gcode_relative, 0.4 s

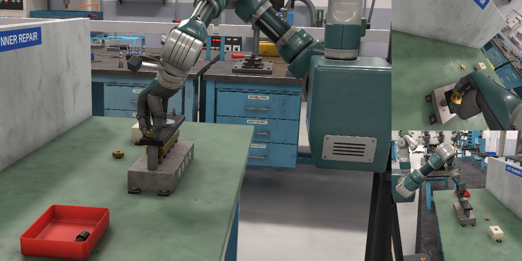R 463 10 140, -1 2 -100, 67 -74 -2, 22, tips 15 29 124, 21 64 125, 4 67 125, -12 62 121, -28 64 109. Base. Camera 172 1201 450, 15 -96 -24, -99 -16 2

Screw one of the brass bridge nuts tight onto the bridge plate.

G91 G1 X1.0 Y-1.5 Z0.7 A-0.4 B0.2 C-36.8 S6.5
